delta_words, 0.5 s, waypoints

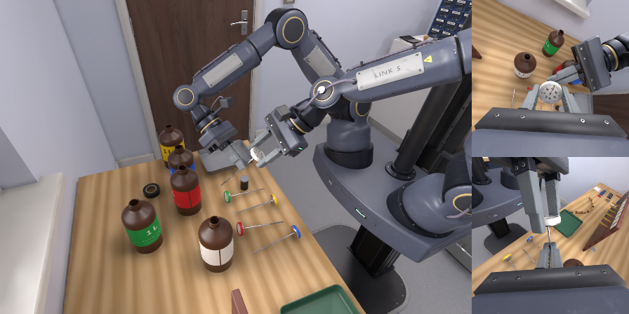R 16 471 530, 64 59 -49, -41 -27 -87, 2. L 55 433 524, -65 76 3, -36 -34 87, 43. Camera 764, 0 64 77, 100 0 0

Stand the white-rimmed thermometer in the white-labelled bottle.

R right 1 near 1 tipaway 0 open 28 L away 1 tipaway 0 close 17
